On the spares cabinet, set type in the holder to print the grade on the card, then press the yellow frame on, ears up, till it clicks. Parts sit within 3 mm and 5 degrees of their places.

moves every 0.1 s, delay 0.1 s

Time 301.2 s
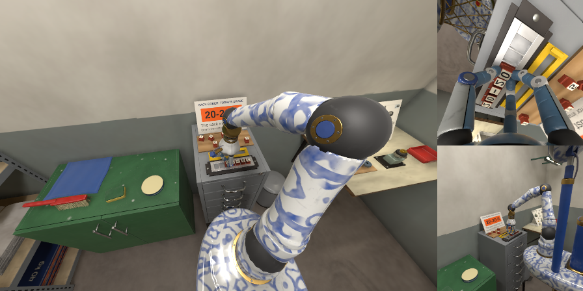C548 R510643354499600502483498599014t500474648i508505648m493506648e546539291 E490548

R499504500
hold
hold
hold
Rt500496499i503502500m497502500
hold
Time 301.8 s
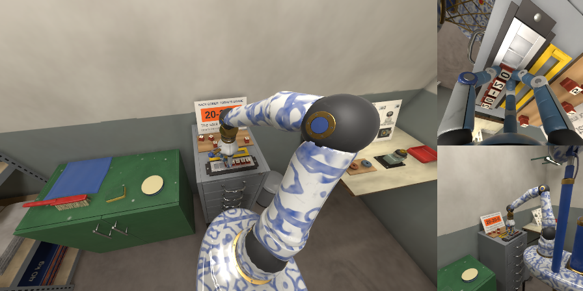C548 R510645354502600501484500599014t500474648i508505647m493506648e546540294 E490548

hold
Rt500495499i504501500m496501500
Rt500493500i502500500m498500500
Rt500492500i501500500
Rt500491500
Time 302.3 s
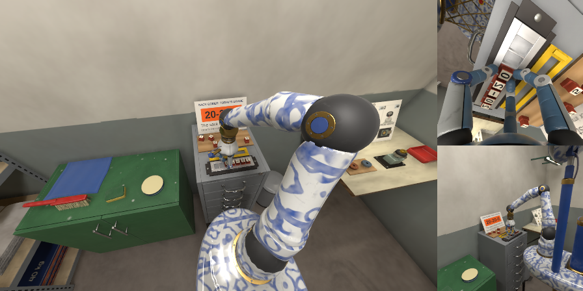C548 R510645354502600501483500599025t500466647i512508647m489508648e546540294 E490548

Rt500495500
Rt500499500i501500500m499500500
Rm499500499
Rm498500499
hold
R500498500t500501500m499500500
R500492500i501500499
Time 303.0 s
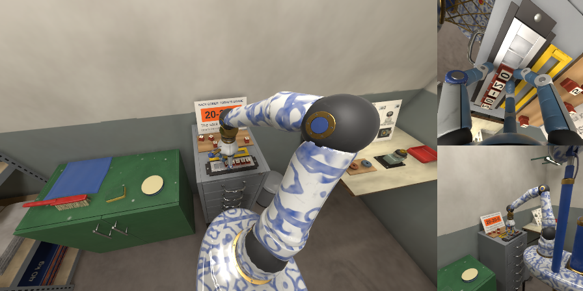C548 R510645354502600501483500599031t500460647i513508647m487508647e546540294 E490548

R498486502500498500500
R489483512500490500500
R478483525499481500500
R469491537499472501500
R463499543500466501500
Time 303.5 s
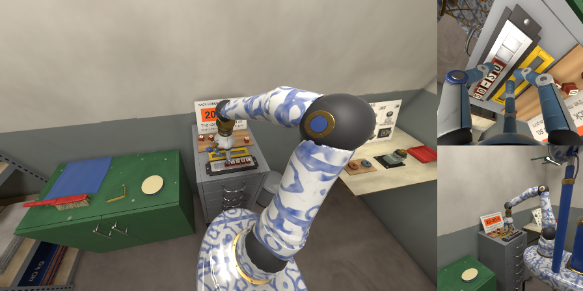C548 R505638359502600501469500595031t500460647i513508646m487508647e546542298 E490548

R459502546500464500500e494538559
R459502546500465500500e486540555
R460502545501465501500e478540547
R463503542502467501500
R468503535502471501500
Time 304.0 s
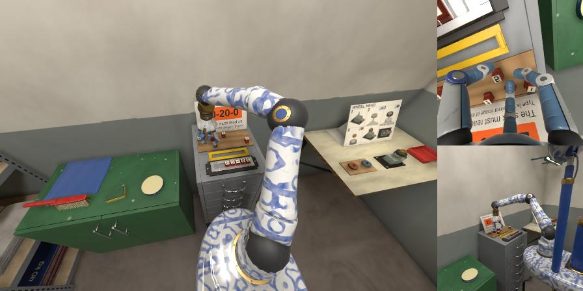C548 R484638383501600499418501558031t500460647i513508646m487508647e541562327 E490548

R474502529501477501500
R483501521501484501500
R489501513502490500500
R494500506502495500500
hold
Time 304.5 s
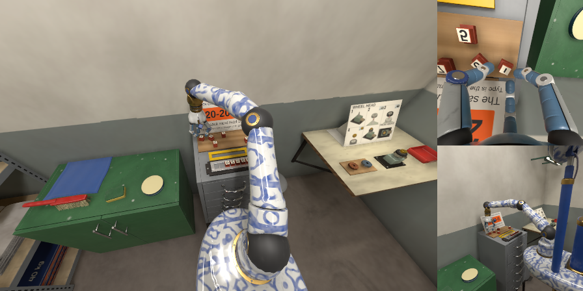C548 R472639396500600499403500524031t500460647i513508646m487508647e528575337 E490548

hold
hold
hold
hold
hold
R501506500
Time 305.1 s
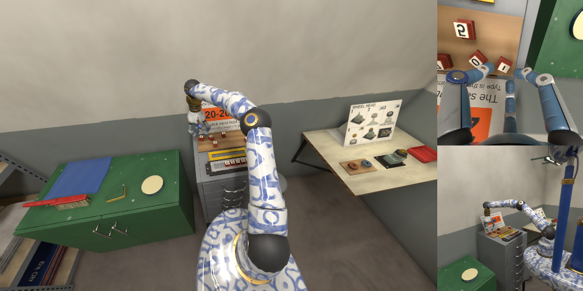C548 R472639397500600500403500523031t500460647i513508646m487508647e528575337 E490548

R501512500
R500514500
R500513500
R500508500
hold
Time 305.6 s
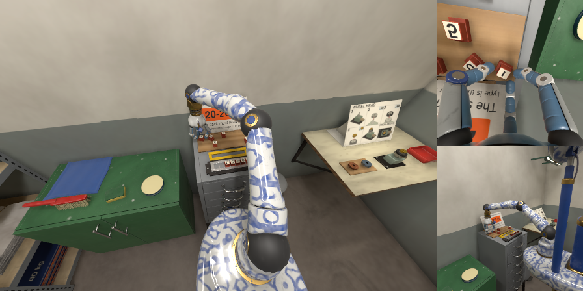C548 R472645397500600500403500523031t500460647i513508646m487508647e528576338 E490548

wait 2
Rt500506500i497498500m503498500
hold
Rt500506500i497498500m503498500
Rt500506500i497498500m503498500
Rt500506500i497498500m503498500
